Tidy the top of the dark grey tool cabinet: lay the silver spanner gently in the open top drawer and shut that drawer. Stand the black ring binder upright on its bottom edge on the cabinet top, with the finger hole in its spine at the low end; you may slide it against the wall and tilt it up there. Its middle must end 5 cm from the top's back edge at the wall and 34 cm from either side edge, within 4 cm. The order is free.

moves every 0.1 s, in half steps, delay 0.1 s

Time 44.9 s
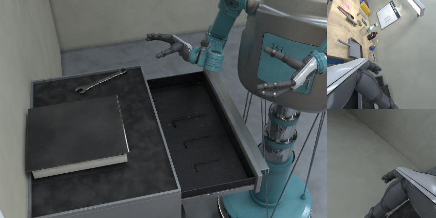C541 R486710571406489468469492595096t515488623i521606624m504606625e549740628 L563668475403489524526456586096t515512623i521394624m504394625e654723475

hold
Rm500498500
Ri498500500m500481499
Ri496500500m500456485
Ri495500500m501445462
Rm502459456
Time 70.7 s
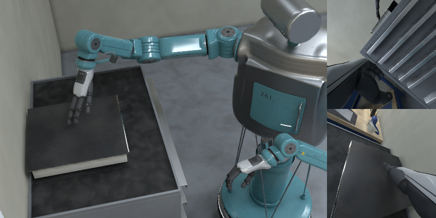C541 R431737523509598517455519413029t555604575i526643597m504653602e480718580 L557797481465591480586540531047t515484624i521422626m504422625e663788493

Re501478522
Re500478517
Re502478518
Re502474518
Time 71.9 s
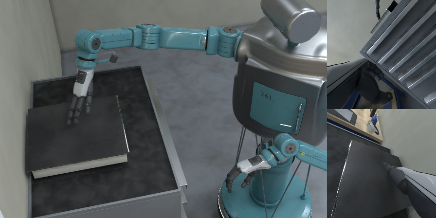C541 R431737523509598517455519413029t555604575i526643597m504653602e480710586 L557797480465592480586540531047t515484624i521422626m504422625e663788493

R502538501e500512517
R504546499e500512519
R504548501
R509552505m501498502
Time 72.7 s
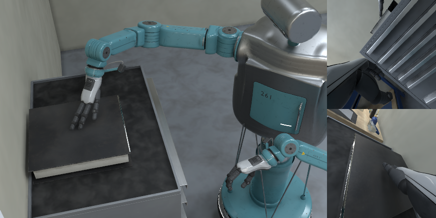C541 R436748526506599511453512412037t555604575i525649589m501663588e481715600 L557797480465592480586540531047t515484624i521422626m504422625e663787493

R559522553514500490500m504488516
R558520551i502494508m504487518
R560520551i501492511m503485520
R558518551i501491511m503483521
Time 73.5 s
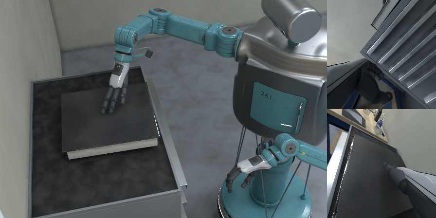C541 R458745543506599511453513413031t555604575i529643597m505657596e490715624 L557797480465591480586540531047t515484624i521422626m504422625e663787493

R481458489505510487500i499500499m500483515
R464456476496520482500i499505495m499487510
R455458471490526480500m498505496
R453462472488526481500i500504496m498513489
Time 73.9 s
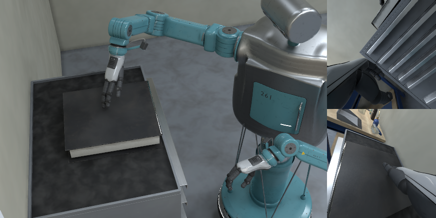C541 R454737542516598511447518417019t555604575i527639601m506637616e486714616 L557797481465591480586540531047t515484624i521422626m504422625e663788493

R458468474489524483500m498514488
R467474480491518488500m499509491
R483486489496510494500
hold
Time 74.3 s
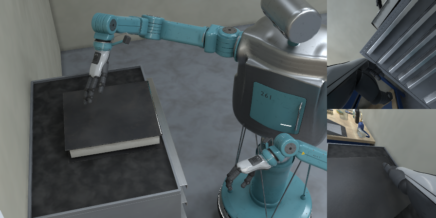C541 R446729536530595499436519425028t555604575i527643597m504651605e483713607 L557797480465591480586540531047t515484624i521422626m504422625e663787493

hold
hold
hold
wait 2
R504498501
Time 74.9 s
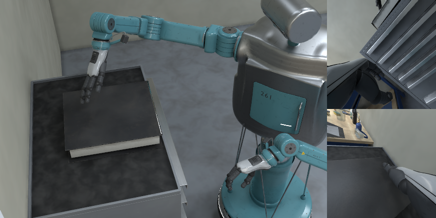C541 R446729536530595498435519426029t555604575i527643597m504653602e482713606 L557797481465592480586540531047t515484624i521422626m504422625e663787493

hold
hold
hold
Rt502499500i500499501
Rt516486508i498493508m500496504
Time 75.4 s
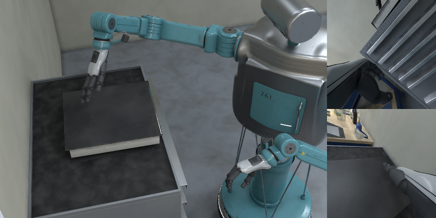C541 R446728536530595498435519426029t555604575i527643597m504653602e483713607 L557797480465592480586540531047t515484624i521422626m504422625e663787493

Rt523458526i497485515m500485513
Rt506429542i495470523m500469520
Rt466411542i496470519m500465516
Rt445423525m500470510
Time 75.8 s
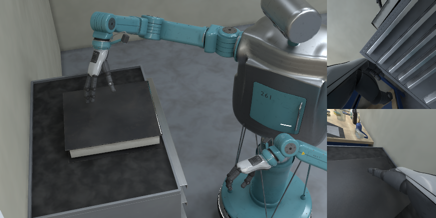C541 R446728536530595498435519426067t567537617i522616620m504623622e483713607 L557797480465592480586540531047t515484624i521422626m504422625e663787493

Rt454456508i499490504
Rt477476498m500492502
Rt490490497i500499501m500497500
Rt493495498
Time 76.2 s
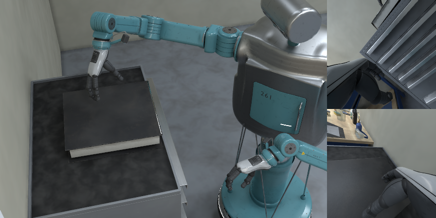C541 R446728536530595498435519426096t522491624i521606624m504607626e483713607 L557797480465592480586540531047t515484624i521422626m504422625e663787493

hold
R491500495495506496500t497500500
R481500489493514491500e498494495
R469502485490522486500
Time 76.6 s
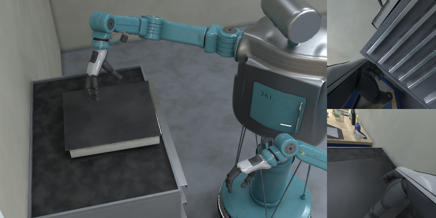C541 R445728535532595495433519428096t516488623i521606624m504606625e483713606 L557797481465592480586540531047t515484624i521422626m504422625e663787493

R463502480487526483500
R459506477485528482500
R459504477483528481500
R461504478485528484500
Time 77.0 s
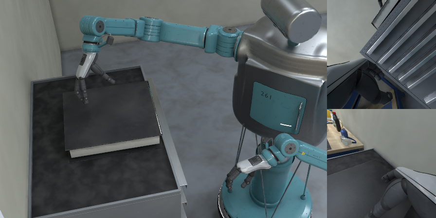C541 R436729529543587476422523441096t515488623i521606624m504606625e481712601 L557797480465592480586540531047t515484624i521422626m504422625e663787493

R461504478485528484500
R461504478485528482500
R462504476485528482500
R462504476485528482500
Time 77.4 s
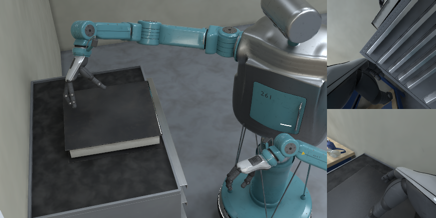C541 R428729523548577458415528456096t515488623i521606624m504606625e480712595 L557797481465592480586540531047t515484624i521422626m504422625e663787493

R461504478485528482500
R461504478485528484500
R463506478485528484500
R465510479485526482500
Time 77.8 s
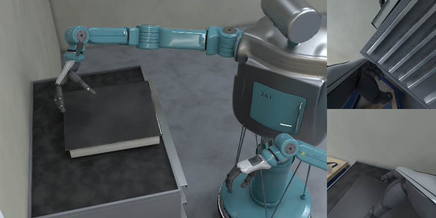C541 R421730518547566442412535468096t515488623i521606624m504606625e480712589 L557797480465592480586540531047t515484624i521422626m504422625e663787493

R469514480486524484500
R480524484491518490500
R488536491496512494500
R495546496497506497500
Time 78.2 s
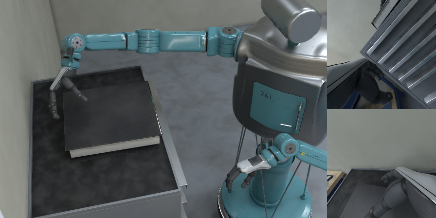C541 R415733514543556430412542479096t515488623i521606624m504606625e480714584 L557797481465592480586540531047t515484624i521422626m504422625e663787493

R498552499
R501548503
R504538501e500508519
R514520503e500506530
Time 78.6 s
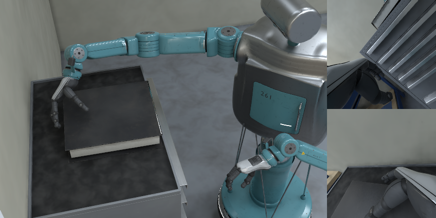C541 R415744514543555428412542480096t515488623i521606624m504606625e480719587 L557797481465592480586540531047t515484624i521422626m504422625e663787493

R525506507501500498500e502506541
R531500509
R533500508501500498500
R524500504
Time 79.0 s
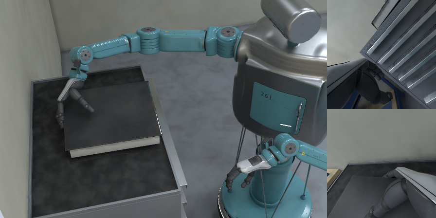C541 R420745515543555428412543480096t515488623i522607624m505610624e480720595 L557797480465592480586540531047t515484624i521422626m504422625e663788493

hold
R511500504501500496500i498496502m497493502
Ri498495502m497492502
R510496502i497493503m497490503
